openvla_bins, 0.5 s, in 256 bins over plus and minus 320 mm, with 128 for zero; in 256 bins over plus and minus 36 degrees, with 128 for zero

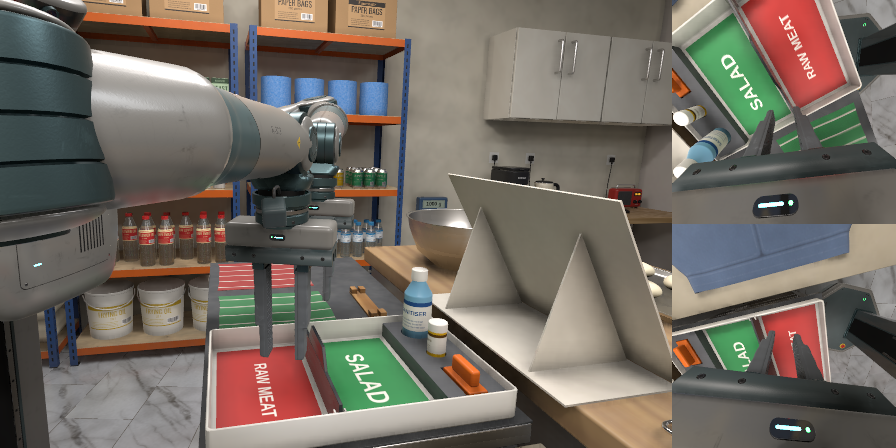R -68 157 579, -2 97 23, -99 -5 12, 34. L -40 120 793, -4 99 13, -99 -5 11, 35. Base. Camera 387, 3 -98 -18

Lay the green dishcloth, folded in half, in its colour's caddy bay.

128 128 128 128 128 128 67 128 128 128 128 128 128 69 115 150 160
